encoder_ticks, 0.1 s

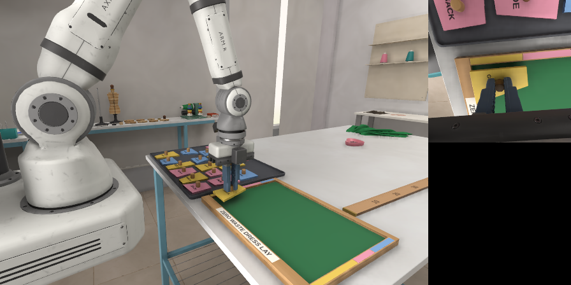R joints 10 26 137 3 18 83, 411 -56 48, 0 2 -100, 100 -10 0, 12. Torso joints 488. Base. Camera 54 -505 318, 54 80 -25, 83 -56 0
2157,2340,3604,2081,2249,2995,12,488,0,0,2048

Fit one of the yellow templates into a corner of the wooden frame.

2156,2347,3604,2079,2241,2998,0,488,0,0,2048
